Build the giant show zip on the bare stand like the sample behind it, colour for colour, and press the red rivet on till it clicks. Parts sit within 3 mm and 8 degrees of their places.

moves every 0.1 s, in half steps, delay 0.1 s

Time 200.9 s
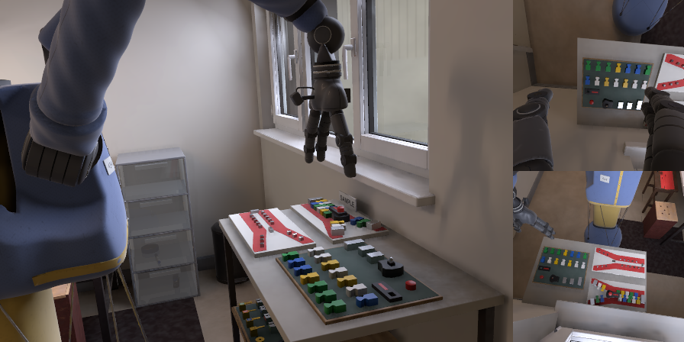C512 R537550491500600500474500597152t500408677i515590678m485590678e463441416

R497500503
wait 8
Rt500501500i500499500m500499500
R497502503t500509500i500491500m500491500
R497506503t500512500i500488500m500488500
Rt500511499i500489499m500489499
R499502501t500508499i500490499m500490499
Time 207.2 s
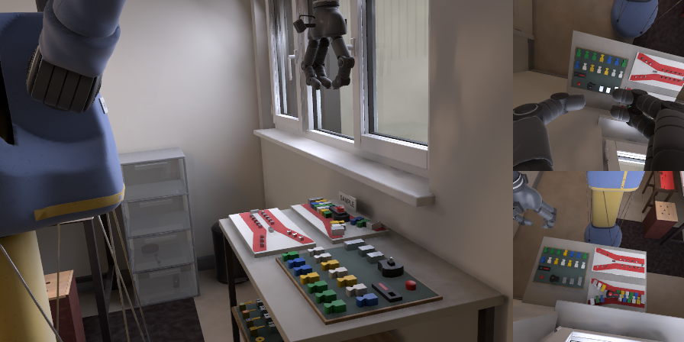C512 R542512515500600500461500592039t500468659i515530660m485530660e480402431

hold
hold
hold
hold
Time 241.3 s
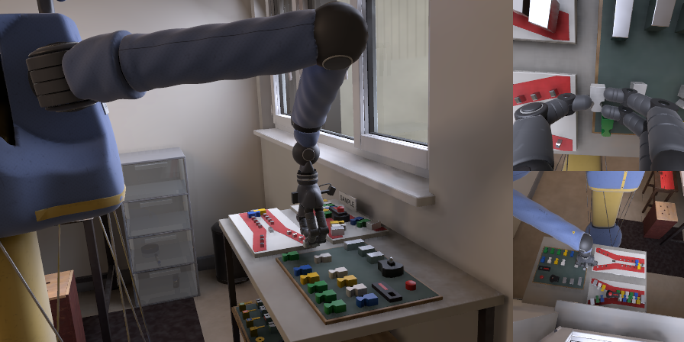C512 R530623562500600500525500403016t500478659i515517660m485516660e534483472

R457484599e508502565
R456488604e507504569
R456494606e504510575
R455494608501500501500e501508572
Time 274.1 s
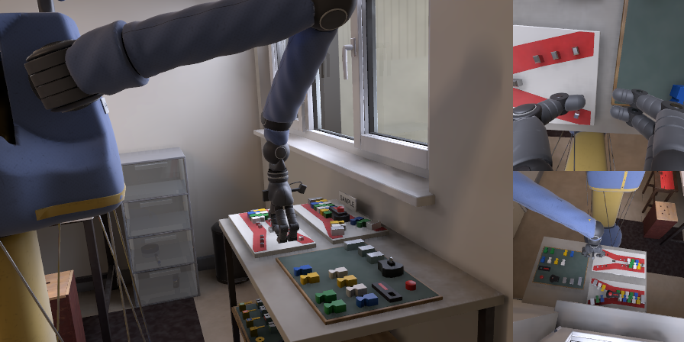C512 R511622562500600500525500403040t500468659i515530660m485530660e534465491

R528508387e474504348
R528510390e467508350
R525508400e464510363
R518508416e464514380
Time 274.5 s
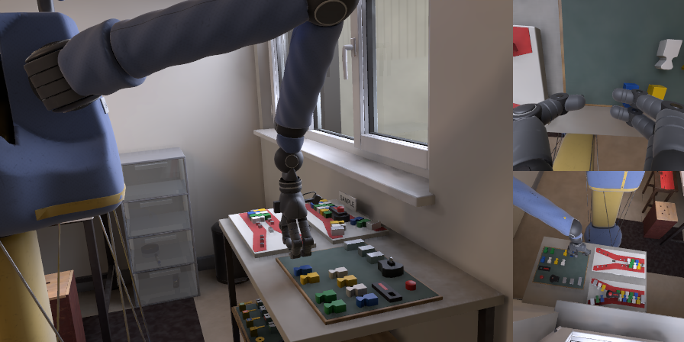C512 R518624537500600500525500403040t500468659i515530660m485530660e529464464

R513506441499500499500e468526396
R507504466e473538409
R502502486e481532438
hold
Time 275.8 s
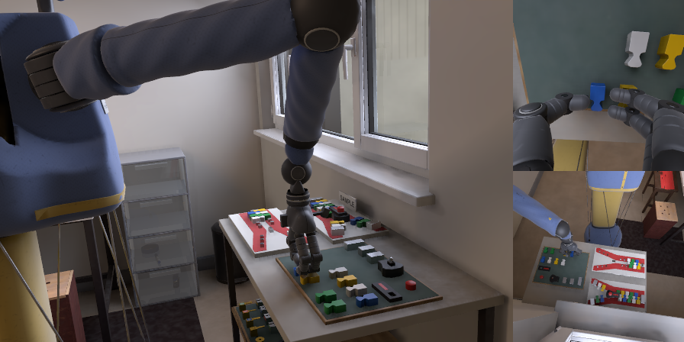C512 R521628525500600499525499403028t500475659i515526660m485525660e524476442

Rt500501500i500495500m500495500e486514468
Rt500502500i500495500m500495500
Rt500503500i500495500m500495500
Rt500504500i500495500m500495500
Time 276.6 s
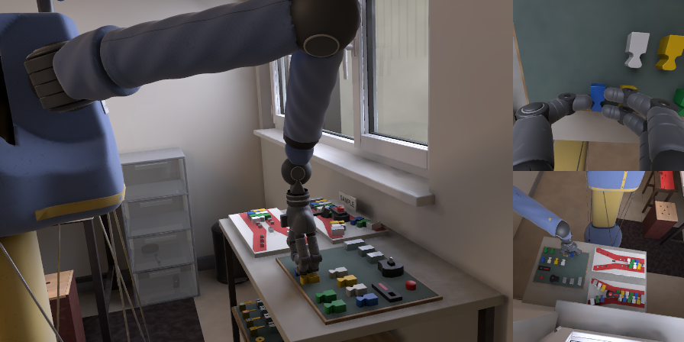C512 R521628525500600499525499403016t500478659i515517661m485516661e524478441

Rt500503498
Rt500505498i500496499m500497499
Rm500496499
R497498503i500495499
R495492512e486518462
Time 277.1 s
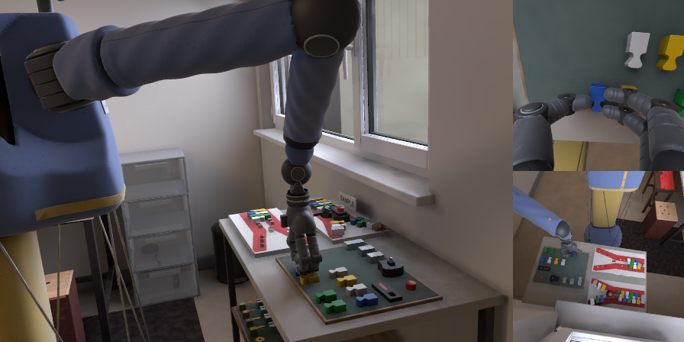C512 R521628525500600499525499403016t500478659i515517660m485516660e524478441

R492482526e487534464
R487480556e500548489
R482480590e517536529
R479482611e528512564
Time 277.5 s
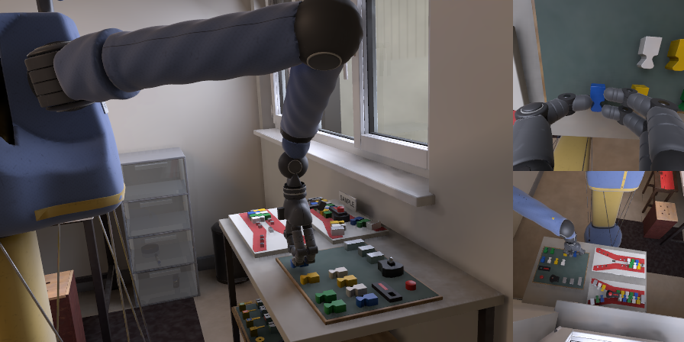C512 R519625533500600500525500403016t500478659i515517661m485516660e525483443

R476484617e529502581
R476486617e524502583
R475486616e520502581
R475488616e516502583
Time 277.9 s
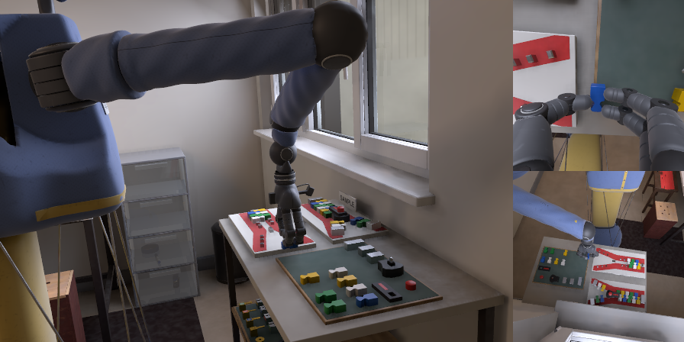C512 R514621559500600499525499403016t500478659i515517661m485516660e533484468

R475490616e513502577
R476490617e509506576
R475492618e504508580
R475498618e500512579
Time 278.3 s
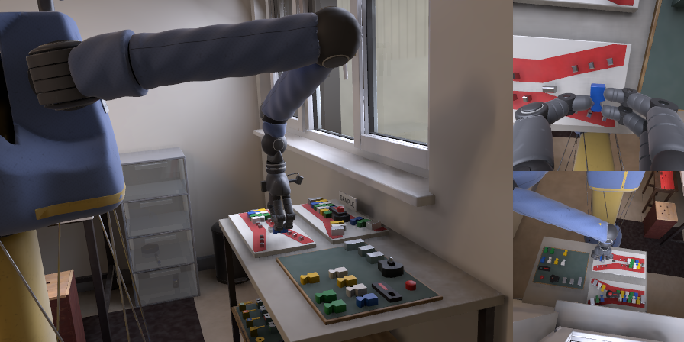C512 R509619584500600499525499403016t500478659i515517661m485516660e536483494

R476498620e497514577
R476500620e493514578
R476502617e491508574
R477506604
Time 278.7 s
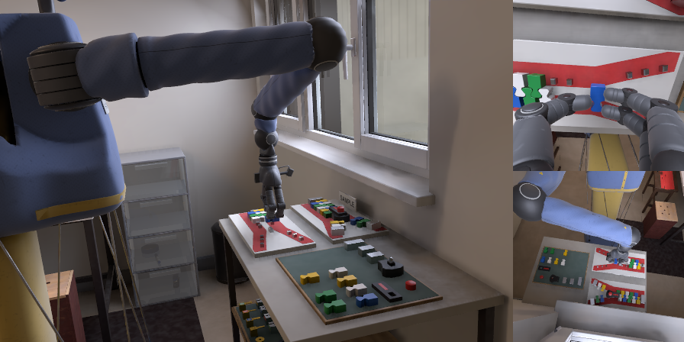C512 R504619611500600499525499403016t500478659i515517661m485516660e535485521

R481504588
R485504563
R490502540
R496502519
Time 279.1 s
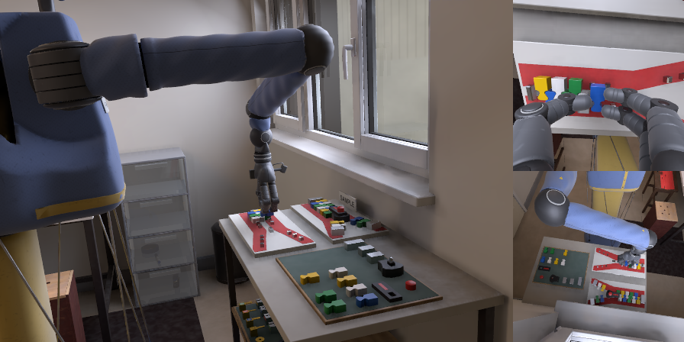C512 R500619628500600499525499403016t500478659i515517661m485516660e531487539

R497502506
Rt500506497i500495497
hold
hold
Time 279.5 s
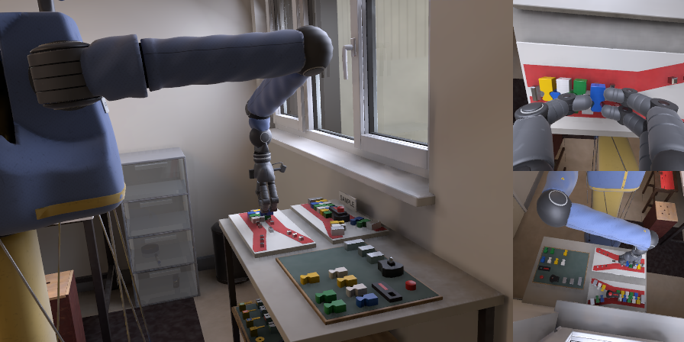C512 R500619629500600499525499403016t500478659i515517661m485516660e530488541

R497506503
R499510501
R499512501499500501500
R499512501
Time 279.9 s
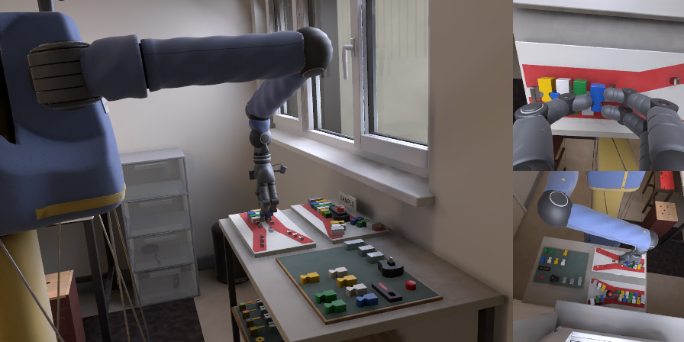C512 R500621629500600499525499403016t500478659i515517660m485516660e530489541

R497512503
R497510503
R499510504
R499512504
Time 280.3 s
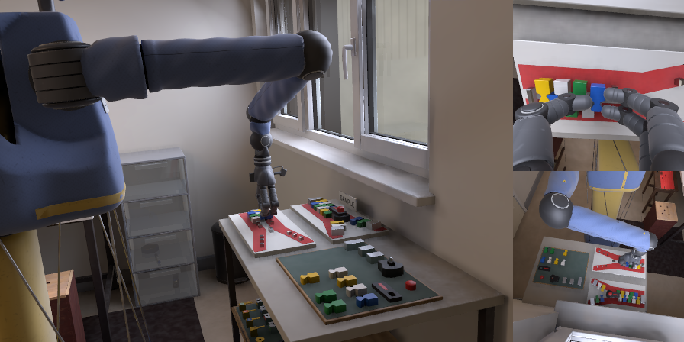C512 R500623630499600499525499403016t500478659i515517660m485516660e530490542

R499512501
R497512500
R497508500
hold
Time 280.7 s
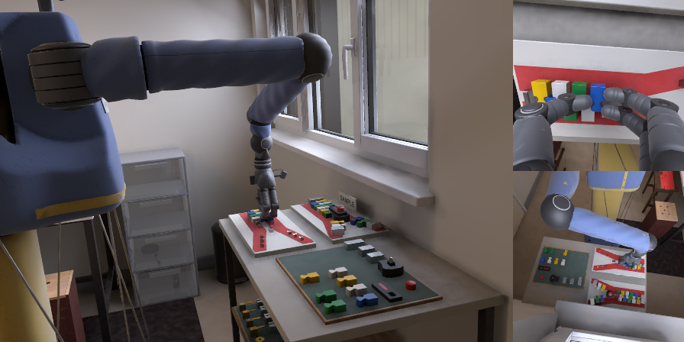C512 R500625630499600499525499403016t500478659i515517660m485516660e530492542

hold
R499504501t500503499i500497499m500498499
Rt500501500i500499500m500499500
Rt500499500i500501500m500501500
Rt500497500i500503500m500503500
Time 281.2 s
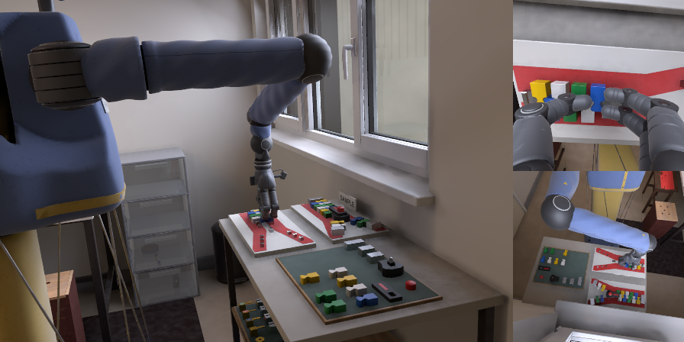C512 R500626630499600499525499403016t500478659i515517660m485516661e530492542

R497498500t500495500i500505500m500505500
R499492499t500492501i500508500m500510500
R499488486t500491500i500510500m500512500
R504488466t500494500i500508500
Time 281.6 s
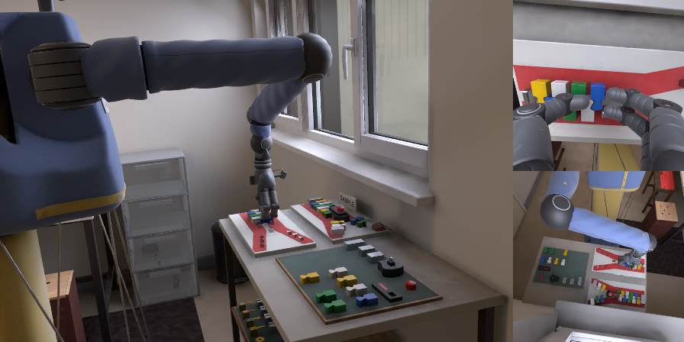C512 R500625630499600499525499403026t500473659i515522660m485521661e530492542

R513490433t500498500e525484406
R518494402t500500499e528480379
R520494387
R520496387
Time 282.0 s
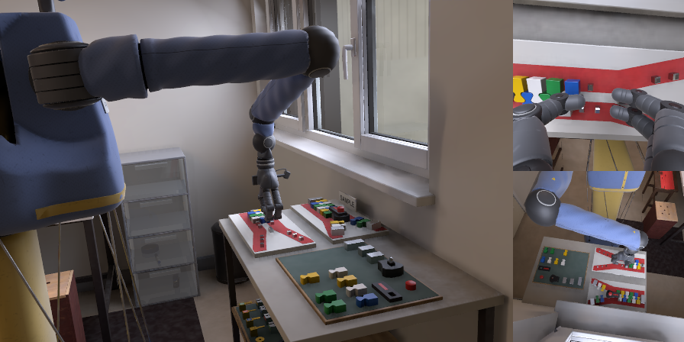C512 R503622615500600499525499403039t500468659i515530660m485530661e533488528

R518500389
R520498390
R521498389e501490351
R520500387e494490350
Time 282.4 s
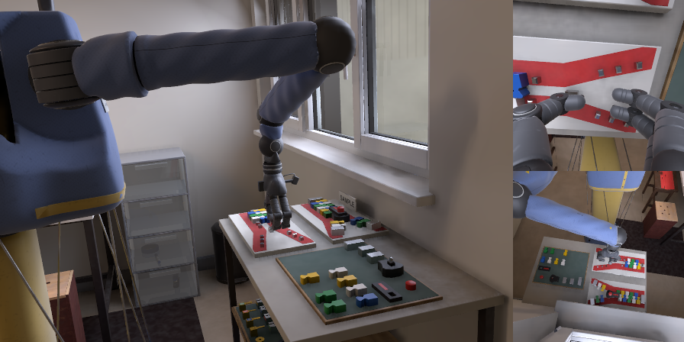C512 R508622590500600499525500403039t500468658i515530660m485530661e537486503

R520502387e487496352
R520502387e480496354
R520502387499502499500e473498347
R521504389e466500348
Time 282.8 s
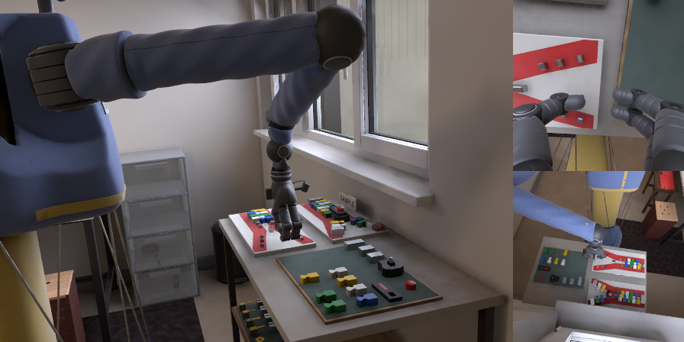C512 R513622565499600499525500403039t500468658i515530660m485530661e535484477

R521506389
R520506390
R520508387
R520508390
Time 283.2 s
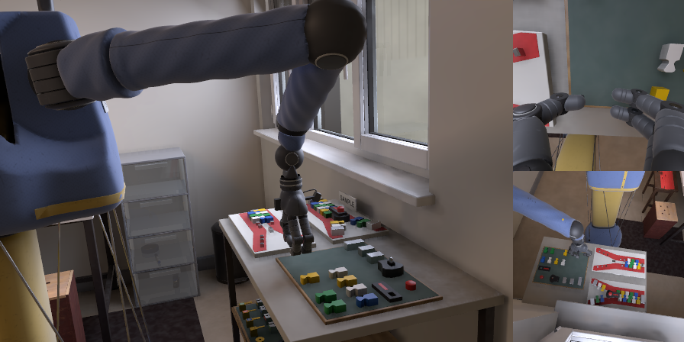C512 R518623539500600499524500403039t500468658i515530660m485530661e528483450

R518508405500500500500e431528362
R514508420e435532382
R511506442e447524413
R506504464
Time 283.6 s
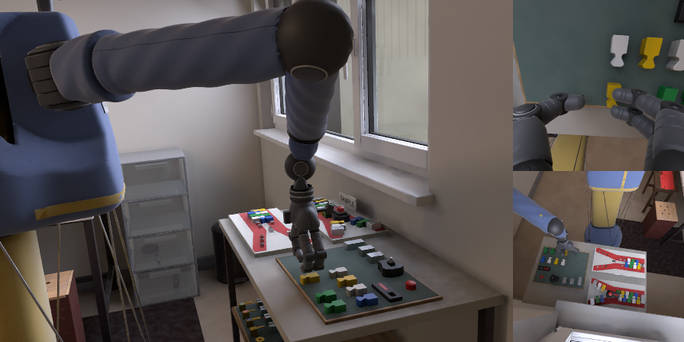C512 R523624518500600500524500403039t500468658i515530660m485530661e517487426

R501502484
R499500499499500499500
hold
R497500503
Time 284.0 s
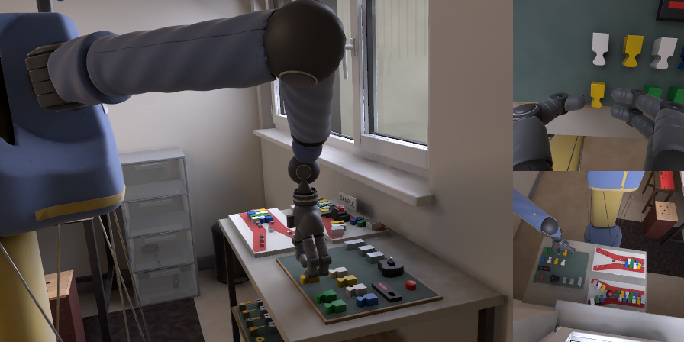C512 R524625512500600500524500403040t500468658i515530660m485530661e514488421

hold
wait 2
R499498504
hold
hold
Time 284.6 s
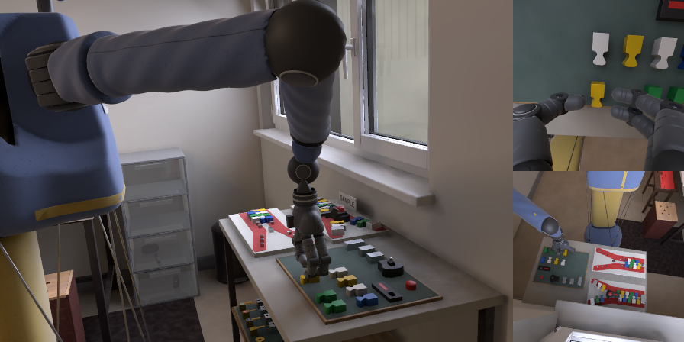C512 R524625512500600499524499403040t500468658i515530660m485530661e514488421

hold
R496514502t500506500i500495499m500494499
R494526503
R496522502i500495500
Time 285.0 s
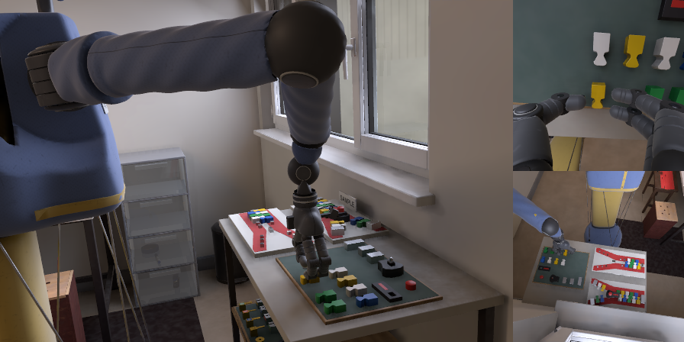C512 R524626513500600499524499403034t500471658i515528660m485527660e514489422

Rt500503500i500495500m500495500
Ri500495500m500495500
Rt500502500i500495500m500495500
Rt500503500i500495500m500495500
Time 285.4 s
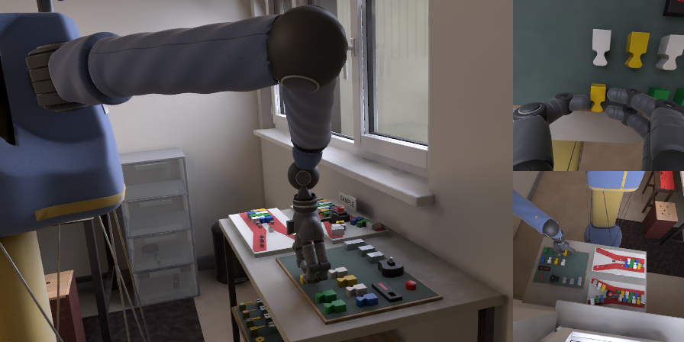C512 R524628513500600499524499403024t500475658i515522660m485521660e514490422

R497502503t500504500i500495500m500495500
Rt500504500i500495500m500495500
Rt500504500i500495500m500495500
Rt500500499i500499500m500499500
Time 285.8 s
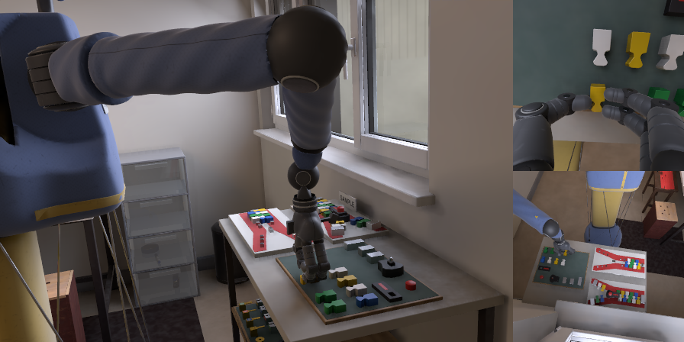C512 R524628513500600499524499403016t500478659i515517660m485516660e514490422

Rt500502499i500499499m500499499
Rt500504497i500497498m500498498
Rt500505497m500497498
hold
Rt500506498i500495498m500496498
R497498503
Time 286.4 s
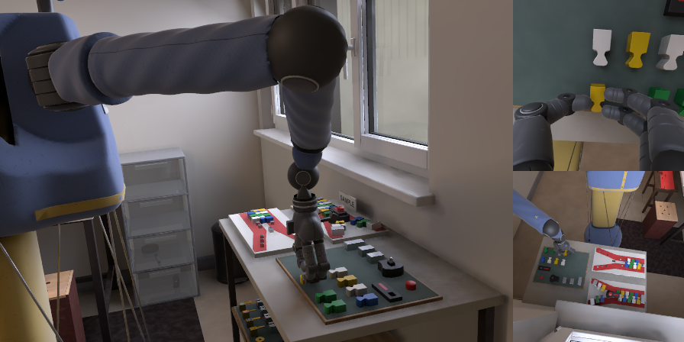C512 R524628513500600499524499403016t500478659i515517660m485516660e514490422

R495490509500506500500
R492482520500516500500
R486482550500538500500
R480484577500558500500
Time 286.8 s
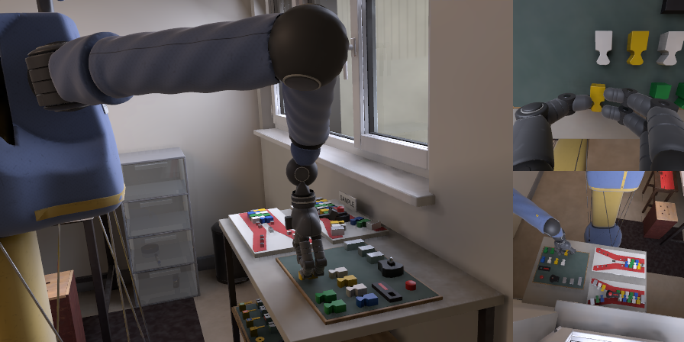C512 R523626516500600500515500401016t500478659i515517660m485516660e515490423

R477486590500568500500
R475488592499572501500
R474490590500572500500
R474490593500572500500
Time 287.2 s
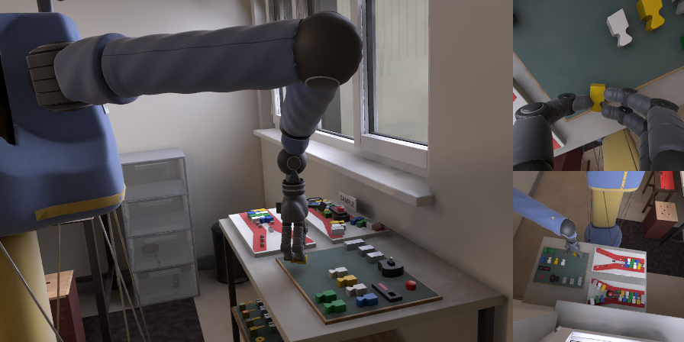C512 R518623535500600499464499407016t500478659i515517660m485516660e524491440

R474490590500574500500
R475490592500574500500
R474492593501574501500e518496563
R472494594503576500500e517496564
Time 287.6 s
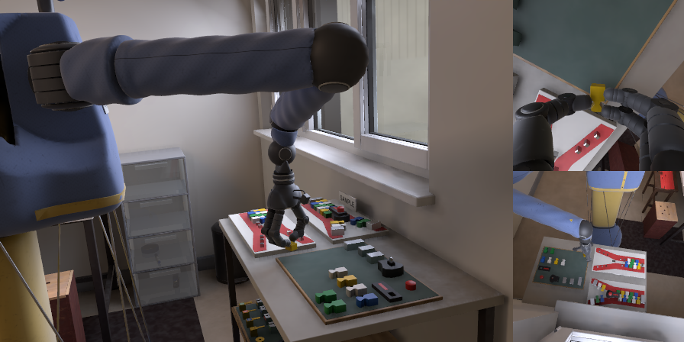C512 R513621555500600499420499440016t500478659i515517660m485516660e531494459

R474492596501576499500e514510559
R474494596500578500500e511520559
R473494597500578500500e508522562
R473496600501580501500e505524559
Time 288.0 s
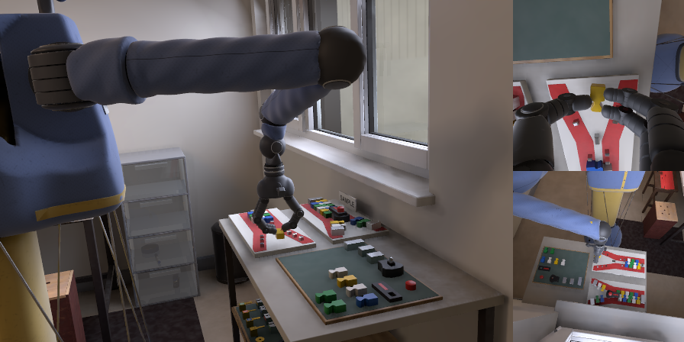C512 R507619576500600499400500495016t500478659i515517660m485516660e536494482

R474498601503580500500e502522559
R473500600500580500500
R471498599500580500500e498502567
R473502597500578500500e496490570
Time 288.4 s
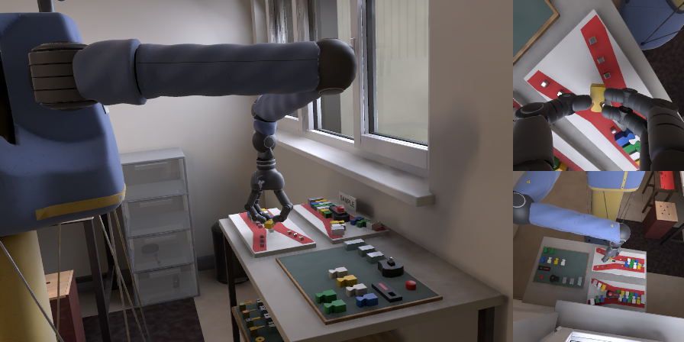C512 R501619598499600500415500553016t500478659i515517660m485516660e537498504

R474502596501576499500e493482570
R476504587501572499500e492480561
R479504576501562501500e493498543
R485502557503546500500e496510519
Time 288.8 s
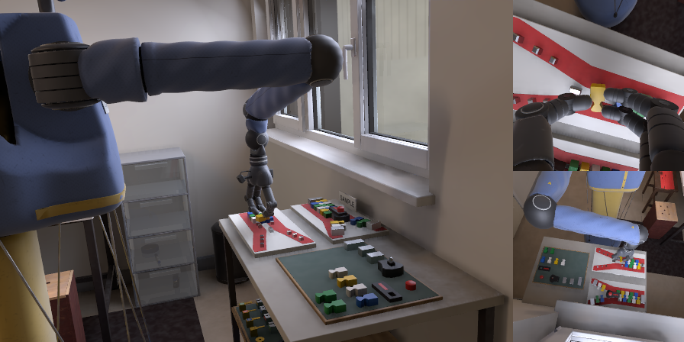C512 R496619618500600499457500590016t500478659i515517660m485516660e534494527

R490502534501530499500e500496503
R492500517e505486488
R496500507501504501500
hold
